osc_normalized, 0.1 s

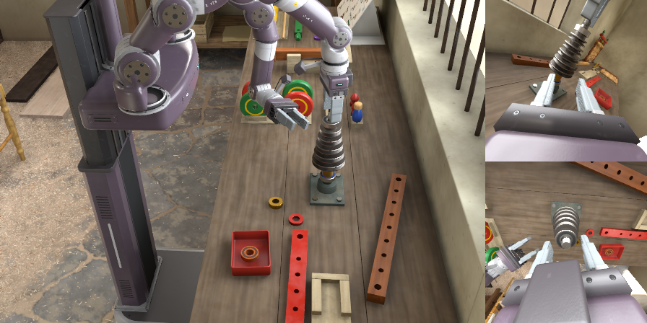R 533 -72 1081, 1 0 -100, 24 -97 0, 57. L 443 53 954, 58 -82 -5, -77 -56 30, 42. Base. Camera 447 -1319 1869, -10 79 -61, 99 9 -5

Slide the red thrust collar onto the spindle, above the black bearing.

[-0.022, -0.032, 0.043, 0.000, -0.001, -0.021, -0.21, 0.000, 0.000, 0.000, 0.000, 0.000, 0.000, 0.10, 0.000, 0.000, 0.000]
